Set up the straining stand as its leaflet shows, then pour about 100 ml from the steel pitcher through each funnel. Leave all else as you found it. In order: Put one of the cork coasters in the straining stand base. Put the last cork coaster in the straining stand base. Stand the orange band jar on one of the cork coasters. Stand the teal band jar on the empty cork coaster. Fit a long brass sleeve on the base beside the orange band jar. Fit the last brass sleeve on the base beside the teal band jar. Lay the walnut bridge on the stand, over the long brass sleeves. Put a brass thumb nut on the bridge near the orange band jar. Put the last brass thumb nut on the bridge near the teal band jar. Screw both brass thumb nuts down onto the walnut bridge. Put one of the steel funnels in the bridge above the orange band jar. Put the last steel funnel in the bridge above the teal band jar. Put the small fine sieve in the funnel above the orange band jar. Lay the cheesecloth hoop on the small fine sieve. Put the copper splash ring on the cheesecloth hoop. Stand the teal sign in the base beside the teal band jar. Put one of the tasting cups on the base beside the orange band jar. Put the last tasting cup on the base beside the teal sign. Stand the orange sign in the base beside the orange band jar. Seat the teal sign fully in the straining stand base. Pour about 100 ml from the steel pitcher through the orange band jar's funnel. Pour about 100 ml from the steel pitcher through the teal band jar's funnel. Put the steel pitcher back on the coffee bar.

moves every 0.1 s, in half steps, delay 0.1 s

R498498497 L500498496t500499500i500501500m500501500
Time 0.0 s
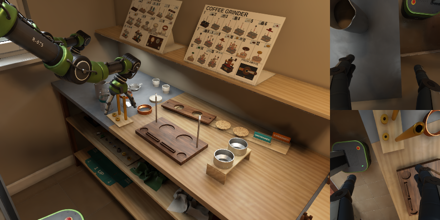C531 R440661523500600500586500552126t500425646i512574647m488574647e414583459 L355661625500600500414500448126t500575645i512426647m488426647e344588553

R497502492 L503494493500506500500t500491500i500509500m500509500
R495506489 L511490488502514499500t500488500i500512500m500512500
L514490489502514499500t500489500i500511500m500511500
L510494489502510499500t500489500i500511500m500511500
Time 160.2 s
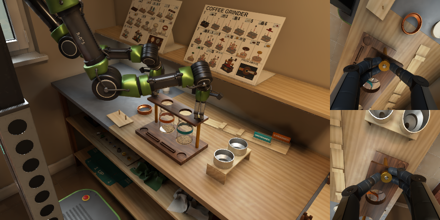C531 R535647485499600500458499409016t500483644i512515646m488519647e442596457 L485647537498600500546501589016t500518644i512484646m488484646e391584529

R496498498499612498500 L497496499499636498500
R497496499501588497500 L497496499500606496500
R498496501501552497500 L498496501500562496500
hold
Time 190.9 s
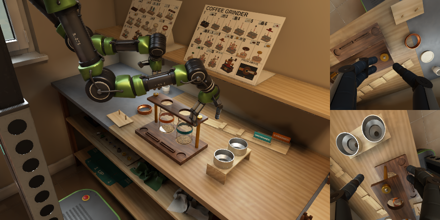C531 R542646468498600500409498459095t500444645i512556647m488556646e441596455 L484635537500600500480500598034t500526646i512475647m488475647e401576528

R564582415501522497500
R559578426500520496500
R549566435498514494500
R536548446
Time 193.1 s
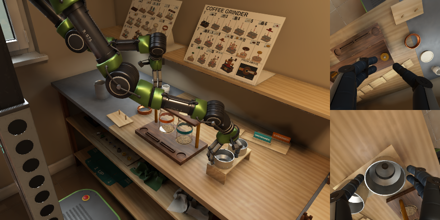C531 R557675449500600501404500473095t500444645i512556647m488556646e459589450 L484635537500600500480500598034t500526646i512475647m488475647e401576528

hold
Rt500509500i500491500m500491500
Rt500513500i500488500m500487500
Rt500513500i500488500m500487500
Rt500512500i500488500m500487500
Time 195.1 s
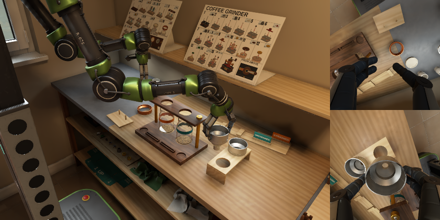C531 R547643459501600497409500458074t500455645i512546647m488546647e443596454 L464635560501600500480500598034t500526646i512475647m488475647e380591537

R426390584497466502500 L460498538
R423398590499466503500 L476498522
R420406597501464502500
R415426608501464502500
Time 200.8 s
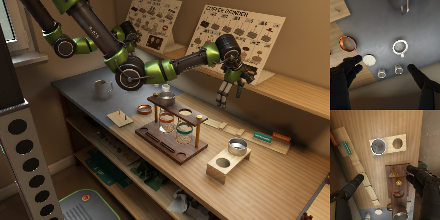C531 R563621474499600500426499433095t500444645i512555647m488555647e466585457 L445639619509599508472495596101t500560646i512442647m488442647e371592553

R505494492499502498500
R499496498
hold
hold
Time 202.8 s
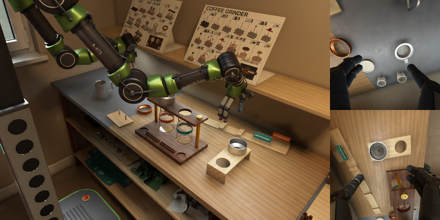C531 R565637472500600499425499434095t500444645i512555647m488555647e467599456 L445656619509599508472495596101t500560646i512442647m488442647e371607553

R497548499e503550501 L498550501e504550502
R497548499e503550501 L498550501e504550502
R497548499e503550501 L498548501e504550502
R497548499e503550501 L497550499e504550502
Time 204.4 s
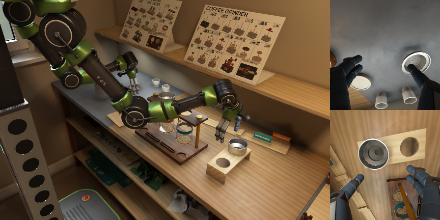C531 R566661472500600500424500435095t500444645i512555647m488555647e469625456 L445680620509599508472495596101t500560646i512442647m488442647e371634554

R551512484500524500500 L482496576505496497500
R548516483500524500500 L478502591507496496500
R536514486499520498500 L476512592504496495500
R521508491 L478516573
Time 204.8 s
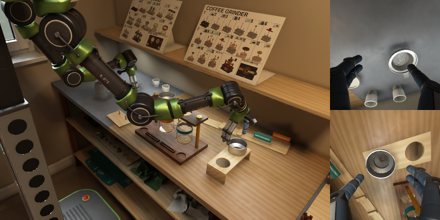C531 R574664469499600500416500446095t500444645i512555647m488555647e474621456 L442680633511599511470493595101t500560646i512442647m488442647e372632559

L483512551502498496500
L490504528
L493502512
hold
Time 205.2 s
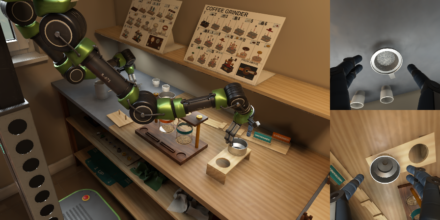C531 R576664468500600500414500448095t500444645i512555647m488555647e475620456 L440683642512599512469492595101t500560646i512442647m488442647e372631562

hold
hold
hold
R497508502500502500500 L502502503493500504500
R497520502 L507508507488500510500
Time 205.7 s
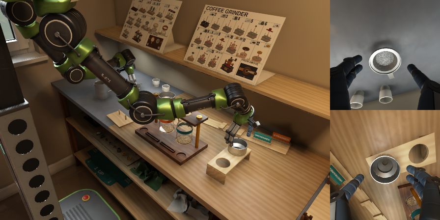C531 R576665468500600500414500449095t500444645i512555647m488555647e475620456 L440683642512599512469493595101t500560646i512442647m488442647e373630562

R497534502 L514518515482500516500
R498542501 L517528515480500520500
R498542501 L512530511485500517500
R497534499 L503528505
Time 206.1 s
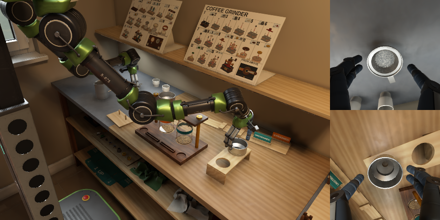C531 R576672469500600500414500449095t500444645i512555647m488555647e475620456 L443687644501600501469500595101t500560646i512442647m488442647e382623571

R497518499 L497518499
R494506499 L496508498
hold
hold
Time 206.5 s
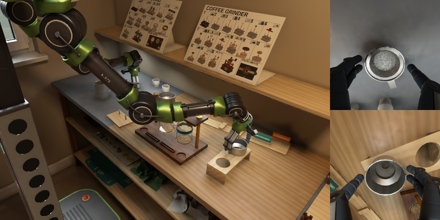C531 R576674469500600500414500449095t500444645i512555647m488555647e474621456 L443690644500600500469500595101t500560646i512442647m488442647e383622571

hold
hold
hold
Rt500509500i500492500m500492500
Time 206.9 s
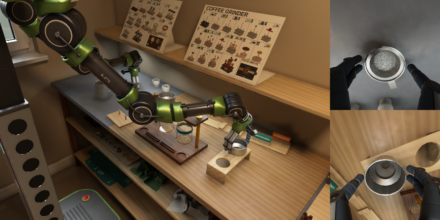C531 R576675469500600500414500449095t500444645i512555647m488555647e474621456 L443690644500600500469500595101t500560646i512442647m488442647e383622571

Rt500513500i500489500m500488500
Rt500513500i500489500m500488500
Rt500512500i500488500m500488500
Rt500502500i500499500m500499500
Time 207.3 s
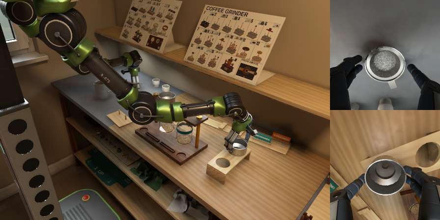C531 R576675469500600500414500449075t500455645i512547647m488546647e474621456 L443690644500600500469500595101t500560646i512442647m488442647e383622571

Rt500506500i500496500m500496500
Rt500511500i500493500m500493500
Rt500512499i500491499m500491499
R497492499t500512499i500490500
R497482499m500490500
R497460499
R497436499
R489414505
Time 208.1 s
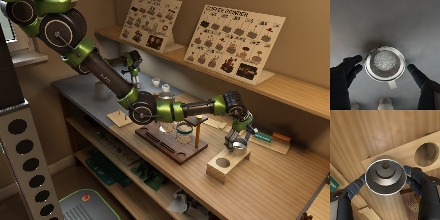C531 R576671469500600500414500449074t500455645i512547647m488546647e474621456 L443690644500600500469500595101t500560646i512442647m488442647e383622571

R475400514500496500500
R452394526500490500500
R430392538499486498500
R413390549499484498500
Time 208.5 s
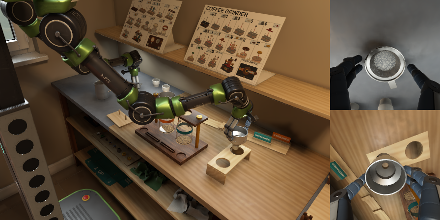C531 R573656471501600500415501447074t500455645i512547647m488546647e474621457 L443690644500600500469500595101t500560646i512442647m488442647e383622571

R406388554500482500500
R406386554500482500500
R406388554500482500500
R401398557500482500500
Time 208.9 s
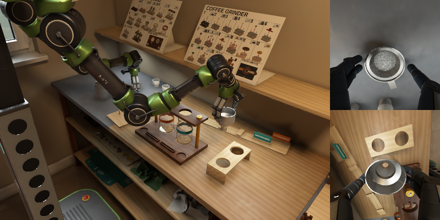C531 R556635480502600500422502438074t500455645i512547647m488546647e468625461 L443690644500600500469500595101t500560646i512442647m488442647e383622571

R392412561501482502500
R383444562501482502500
R380490561500482504500
R387526557499482506500
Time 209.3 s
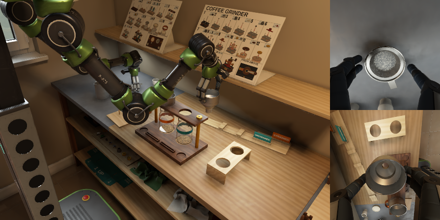C531 R541622489503600500428502431074t500455645i512547647m488546647e465626464 L443690644500600500469500595101t500560646i512442647m488442647e383622571

R403542549499484506500
R424536537500488504500
R445520526501492502500
R465504516501494502500
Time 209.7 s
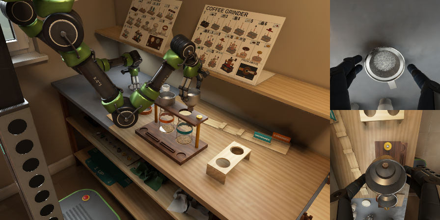C531 R522628498500600500435500424074t500455645i512547647m488546647e452633466 L443690644500600500469500595101t500560646i512442647m488442647e383622571

hold
hold
hold
hold
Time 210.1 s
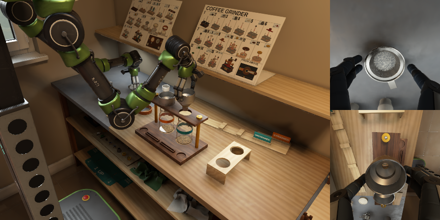C531 R519628500500600500437500423074t500455645i512547647m488546647e451634466 L443690644500600500469500595101t500560646i512442647m488442647e383622571

hold
hold
R499500498
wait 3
R497508499
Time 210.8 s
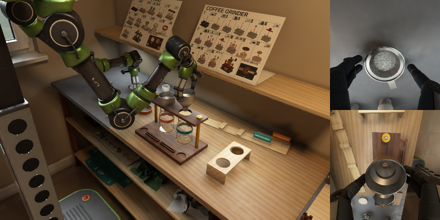C531 R519628500500600500437500423074t500455645i512547647m488546647e451634466 L443690644500600500469500595101t500560646i512442647m488442647e383622571

R497520499
R497540499497500499500
R499552498
R497560499
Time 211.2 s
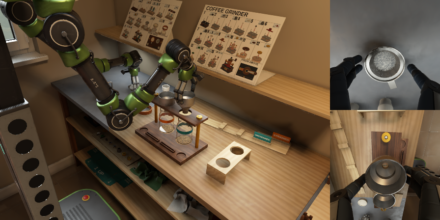C531 R519634500500600499436499423074t500455645i512547647m488546647e447635465 L443690644500600500469500595101t500560646i512442647m488442647e383622571

R497556499
R497546499
R497532499
R497518499
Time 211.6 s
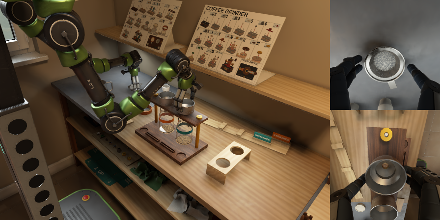C531 R519643500500600499436499423074t500455645i512547647m488546647e442637463 L443690644500600500469500595101t500560646i512442647m488442647e383622571

hold
hold
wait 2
Rt500506500i500495500m500495500 Lt500493500i500507500m500507500
Rt500501500i500500501m500500501 Lt500489500i500511500m500511500
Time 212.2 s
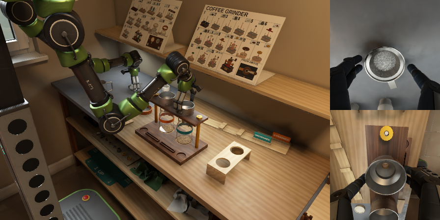C531 R519644500500600499437499423074t500455645i512547647m488546647e441637463 L443690644500600500469500595101t500560646i512442647m488442647e383622571

Rt500498500i500502500m500501500 Lt500489500i500511500m500511500
Rt500497500i500502500m500502500 Lt500489500i500511500m500511500
R499498498t500496500i500503500m500503500 Lt500501500i500499500m500499500
Rt500491500i500507500m500508500 Lt500497500i500502500m500501500
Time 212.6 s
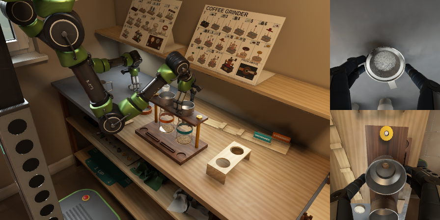C531 R519644500500600499437499423079t500452645i512549647m488548647e441637463 L443690644500600500469500595082t500550646i512451647m488452647e383622571

Rt500488500i500510500m500510500 L497498499t500493500i500504500m500504500
Rt500491500i500507499 Li500505500
Rm500504499 Li500506500m500506500
hold
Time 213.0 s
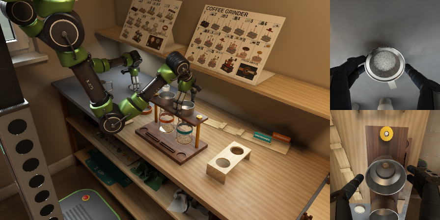C531 R519644500500600499437499423099t500441646i512558647m488557647e441637463 L443690644500600500469500595082t500550646i512451647m488451647e383622571

L497494499501500497500
L497488499504500495500
L494476494508500490500
L486464490513500487500
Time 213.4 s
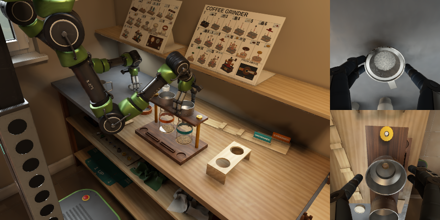C531 R519644500500600499437499423101t500441646i512558646m488558646e441637463 L443689644501600501469500595082t500550646i512451647m488451647e382622571

L486458471516500485500
L491458446515502486500
R497490499 L503468420
R497480499 L514478400502504499500
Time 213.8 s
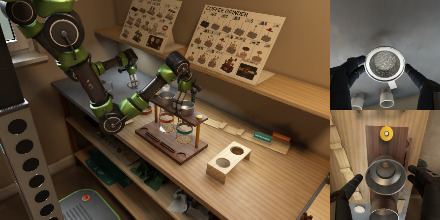C531 R519644500500600499437499423101t500441646i512558646m488558646e441637463 L442682639510599510469494595082t500550646i512451647m488451647e373631560

R495464503 L520488394498498501500
R490448507502498499500 L524492401496486500500
R468442523503492498500 L518496429498468494500
R433448548507484496500 L510498465505448485500
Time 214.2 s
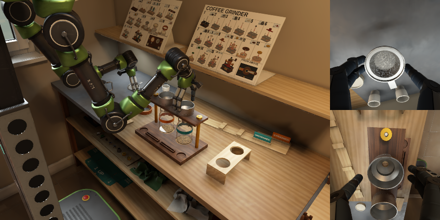C531 R518638500500600499437500422101t500441646i512558646m488558646e444636464 L445680621510599510465494594082t500550646i512451647m488451647e372633554

R403464570508476495500 L501502497509434477500
R381478584508474495500 L493506519512428471500
R371494591508472497500 L490506528510426467500
R369506592506472498500 L489508531509426466500
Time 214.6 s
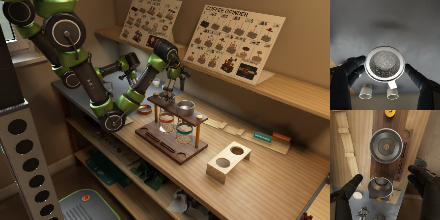C531 R502632512504600504448505415101t500441646i512558646m488558646e436638466 L446680621518596521432497573082t500550646i512451647m488451647e373633553

R369522592504472500500 L488504534506426465500
R373534591502472499500 L488504534503426467500
R379548593500470500500 L488502534500426467500
R389562593498470501500 L488500534497428466500
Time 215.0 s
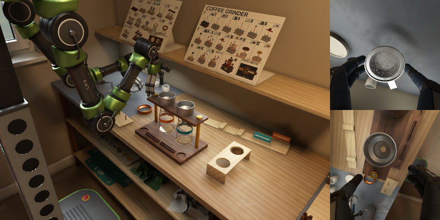C531 R480636529504600506463507407101t500441646i512558646m488558646e425640464 L445682627525591534408512537082t500550646i512451647m488451647e374632556

R404580595497470502500 L488498534493428464500
R424596597495468503500 L490494533492428465500
R450612596493468504500 L490490533491428463500
R479622597493466504500 L490488528489428464500
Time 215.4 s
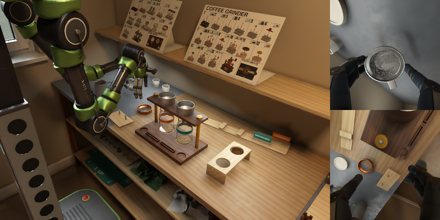C531 R464650545502600503481504402101t500441646i512558646m488558646e421641464 L443681633527586542406533494082t500550646i512451647m488452647e375631560

R504626595495466503500 L490486525486428464500
R522624593497464502500 L491482523485428462500
R528612587498464501500 L493478519485430462500
R522594581500468500500 L492474517483430463500
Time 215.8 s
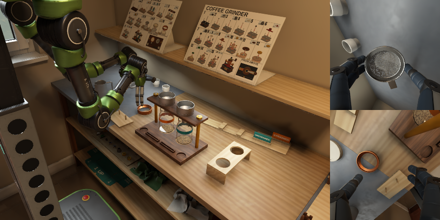C531 R464671562500600499502499400101t500441646i512558646m488558646e426639473 L441679638527584548427550454082t500550646i512451647m488452647e373630563

R510570567503474501500 L494470513482432461500
R498546549504482500500 L494466509482430461500
R494526528504488500500 L495462503481432460500
R494510513502494499500 L496458498481432460500
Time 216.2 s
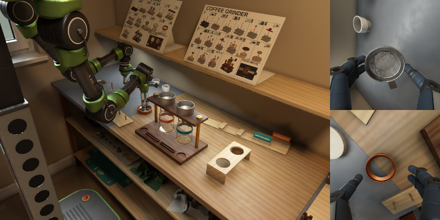C531 R465683573500600500517500401101t500441646i512558646m488558646e429637480 L441674640525583550465556425081t500550646i512451647m488452647e371630565

L498462497484444468500
L498476497490466480500
L499490498
hold
